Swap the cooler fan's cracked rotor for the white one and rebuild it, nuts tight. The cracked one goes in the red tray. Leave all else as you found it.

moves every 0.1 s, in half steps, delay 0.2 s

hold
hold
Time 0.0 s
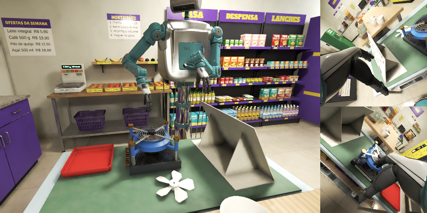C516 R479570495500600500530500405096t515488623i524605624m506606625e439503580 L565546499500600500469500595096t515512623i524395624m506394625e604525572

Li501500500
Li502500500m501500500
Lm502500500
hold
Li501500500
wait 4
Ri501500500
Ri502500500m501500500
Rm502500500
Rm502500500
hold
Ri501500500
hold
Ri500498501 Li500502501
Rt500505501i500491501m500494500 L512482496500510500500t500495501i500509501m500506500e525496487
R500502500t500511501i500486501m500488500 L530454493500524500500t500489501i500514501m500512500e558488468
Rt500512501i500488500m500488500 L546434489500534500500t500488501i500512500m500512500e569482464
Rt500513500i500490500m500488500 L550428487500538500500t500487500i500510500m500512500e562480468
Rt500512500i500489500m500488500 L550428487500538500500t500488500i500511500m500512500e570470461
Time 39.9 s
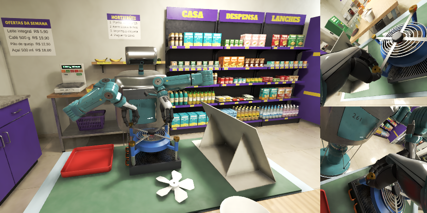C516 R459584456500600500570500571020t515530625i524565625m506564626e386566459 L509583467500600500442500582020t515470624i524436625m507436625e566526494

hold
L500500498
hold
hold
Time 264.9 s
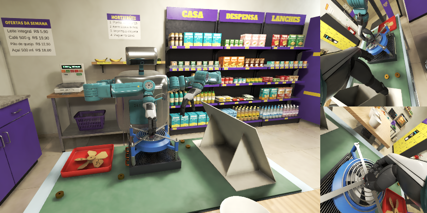C516 R490585437500600501506501400029t515521624i524564625m506567625e415539454 L541573476500600500568500573096t515512623i524394624m506394626e600535551

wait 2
R500502500t501518496i499492498m500492497 L499502484500490500500t500492502i500509502m500504500
Rt500504500i500498500m500498500 L497504467500480500500t500486501i500514501m500510499
Rt500499500i500501500m500501500 L496506462500476500500t500485501i500515501m500511500
R500496500t500499500i500501500m500501500 L497510465500476500500t500489500i500511500m500512500
R500474500t500499500i500502500m500502500 L499512467500476500500t500489500i500512500m500512500
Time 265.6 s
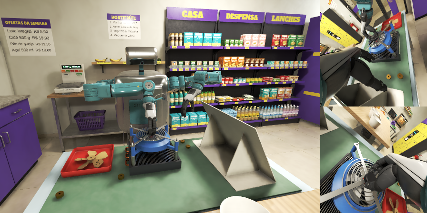C516 R490585436500600501506501400032t515520625i524565625m506568625e415539454 L541574471500600500559500581079t515499625i524408625m506403625e599533547

R498452498500498500500t500498500i500502500m500502500 L498516471500476500500t500488500i500511500m500512500
R491454492500494500500t500495500i500509500m500507500 L497520475498476500500t500489500i500510500m500512500
R482470480500492500500t500496500i500510500m500508500 L498524479498476500500t500497500i500505500m500510500
R465486462500490500500t500499500 L498528483500476500500t500498500i500503500m500505500
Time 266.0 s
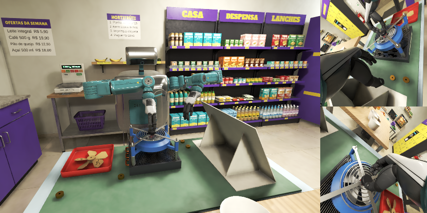C516 R489578436499600501508501400038t515517625i524570626m506571625e414536454 L541578465500600500544500590051t515485625i524422626m506418625e598531541

R451496444500488500500 L499532485500476500500t500498500m500503500
R439500432500486500500e430504501 L498536489500476500500i500502500e496498483
R433500422500484500500e427504505 L499538494500474500500t500499500i500500499e498498481
R429500419500484500500e433508508 L499542496500474500500t500499500i500499500
